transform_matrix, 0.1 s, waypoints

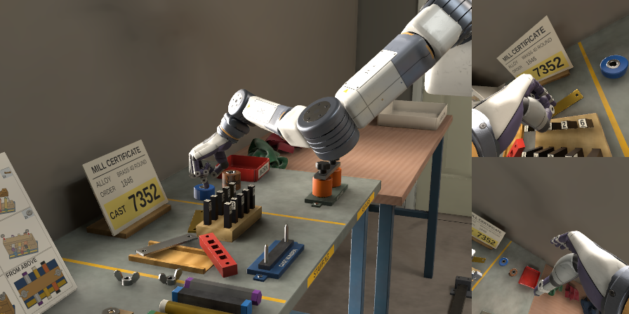R 625 8 1422, 0 0 -100, 100 0 0, 96, tips 15 -12 123, 21 106 124, 4 106 125, -13 107 122, -28 104 102. L 611 246 945, -1 0 -100, -95 -30 1, 0, tips 21 -44 80, 17 -48 125, 6 -44 74, -10 -40 66, -22 -38 60. Camera -110 1696 1460, 39 -88 -27, -91 -40 0
right matrix: 0.000 1.000 0.000 0.625 1.000 0.000 -0.001 0.008 -0.001 0.000 -1.000 1.422; gripper: 0.096; thumb: 0.015 -0.012 0.123; index: 0.021 0.106 0.124; middle: 0.004 0.106 0.125; ring: -0.013 0.107 0.122; little: -0.028 0.104 0.102
left matrix: 0.299 -0.954 -0.008 0.611 -0.954 -0.299 -0.002 0.246 0.000 0.008 -1.000 0.945; gripper: 0.000; thumb: 0.021 -0.044 0.080; index: 0.017 -0.048 0.125; middle: 0.006 -0.044 0.074; ring: -0.010 -0.040 0.066; little: -0.022 -0.038 0.060

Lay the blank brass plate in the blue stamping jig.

right matrix: 0.000 1.000 0.000 0.625 1.000 0.000 0.000 0.008 0.000 0.000 -1.000 1.421
left matrix: 0.254 -0.967 -0.002 0.636 -0.967 -0.254 0.002 0.218 -0.002 0.001 -1.000 0.918; little: -0.022 -0.039 0.060
